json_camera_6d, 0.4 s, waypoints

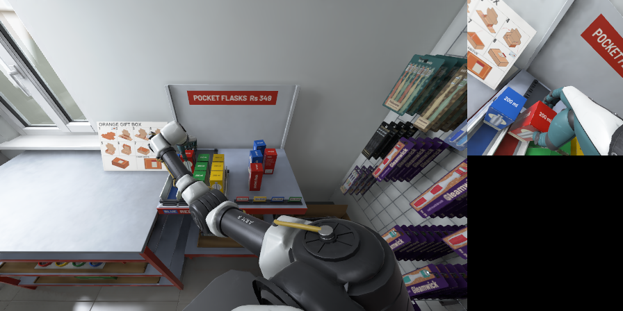R -230 -7 776, 0 75 66, 0 -66 75, 51, tips 15 12 124, 24 78 125, 6 78 126, -10 43 56, -22 42 51. Base. Head -40 40. Camera 674, 0 -76 -65
{"arm": {"position": [-0.230, -0.007, 0.776], "rotation": [-1.000, 0.003, 0.001, -0.002, -0.664, 0.748], "gripper": 0.051, "thumb": [0.015, 0.012, 0.124], "index": [0.024, 0.078, 0.125], "middle": [0.006, 0.078, 0.126], "ring": [-0.010, 0.043, 0.056], "little": [-0.022, 0.042, 0.051]}, "base": [0.000, 0.000, 0.000], "head": [-0.697, 0.701]}

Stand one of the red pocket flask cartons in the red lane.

{"arm": {"position": [-0.230, 0.012, 0.792], "rotation": [-1.000, 0.002, 0.001, -0.001, -0.666, 0.746], "gripper": 0.036, "thumb": [0.017, 0.025, 0.122], "index": [0.023, 0.073, 0.125], "middle": [0.006, 0.072, 0.124], "ring": [-0.011, 0.042, 0.056], "little": [-0.021, 0.042, 0.051]}, "base": [0.000, 0.000, 0.000], "head": [-0.695, 0.701]}
